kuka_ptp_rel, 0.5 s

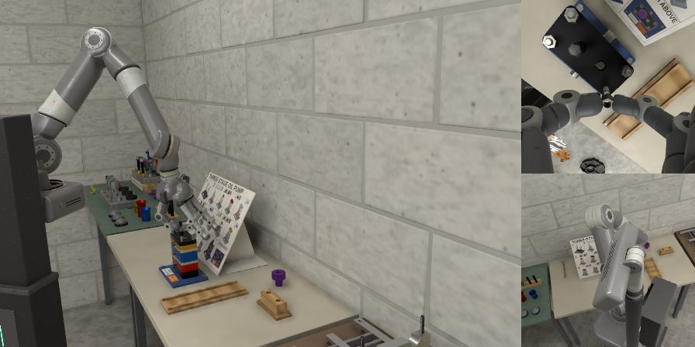R joints 32 32 -50 131 47 41 -42, 185 -405 173, 12 -7 -99, -9 -99 6, 8, tips 0 -18 157, 30 109 170, 0 14 159, -30 103 173. Torso joints 867. Base. Camera -1094 -1045 645, 94 27 -21, 27 -96 -3

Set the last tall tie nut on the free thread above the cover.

PTP_REL {A1 1.38, A2 1.04, A3 1.44, A4 -0.12, A5 1.91, A6 -0.66, A7 -1.44}
GRIP(0.0)
